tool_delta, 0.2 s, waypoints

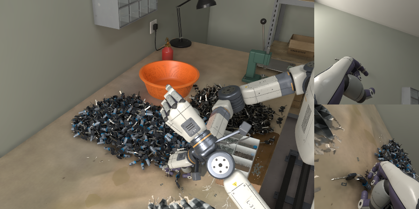R 89 905 894, 8 97 24, -96 1 28, 21, tips 17 22 106, 17 71 107, 6 44 74, -10 41 66, -21 39 60. L 50 432 734, -32 -10 94, 58 77 28, 22, tips 15 -21 124, 15 -72 125, 6 -44 74, -10 -40 66, -22 -39 59. Base. Camera 908, 0 54 84, 100 -1 0

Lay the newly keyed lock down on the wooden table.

R495500480500500500501t500500500i500500500m500500500r500500500l500500500 L500500500500500500499t500500500i500499500m500500500r500500500l500500500
